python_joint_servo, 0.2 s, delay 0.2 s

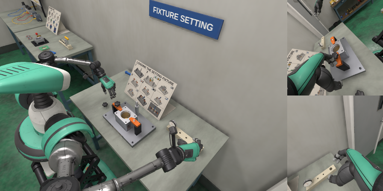R joints 48 129 -56 113 132 -16 42, 437 -527 291, 59 49 -64, 64 -77 1, 44, tips 15 17 124, 24 76 125, 7 77 125, -10 40 66, -21 39 59. L joints 105 61 -98 118 113 -55 -32, 410 98 172, 1 0 -100, -14 99 -1, 55, tips 15 -12 124, 24 -82 125, 7 -82 125, -10 -40 66, -21 -39 60. Torso joints 279. Base. Camera 8 -691 963, 50 53 -68, 73 -68 0
right.servo_j([0.833, 2.247, -0.975, 1.973, 2.298, -0.271, 0.742])
right.gripper.move(0.044)
right.move_thumb(0.015, 0.017, 0.124)
right.move_index(0.024, 0.076, 0.125)
right.move_middle(0.007, 0.077, 0.125)
right.move_ring(-0.010, 0.040, 0.066)
right.move_little(-0.021, 0.039, 0.059)
left.servo_j([1.836, 1.062, -1.714, 2.056, 1.967, -0.958, -0.555])
left.gripper.move(0.055)
left.move_thumb(0.015, -0.012, 0.124)
left.move_index(0.024, -0.082, 0.125)
left.move_middle(0.007, -0.082, 0.125)
left.move_ring(-0.010, -0.040, 0.066)
left.move_little(-0.021, -0.039, 0.060)
torso.move(0.279)
base.move(0.000, 0.000, 0.000)

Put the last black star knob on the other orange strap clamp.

right.servo_j([0.836, 2.251, -0.974, 1.974, 2.303, -0.277, 0.740])
right.gripper.move(0.045)
right.move_index(0.024, 0.077, 0.125)
right.move_middle(0.006, 0.076, 0.125)
left.servo_j([1.791, 1.269, -1.808, 2.196, 1.697, -0.826, -0.284])
left.move_little(-0.021, -0.039, 0.059)
torso.move(0.275)
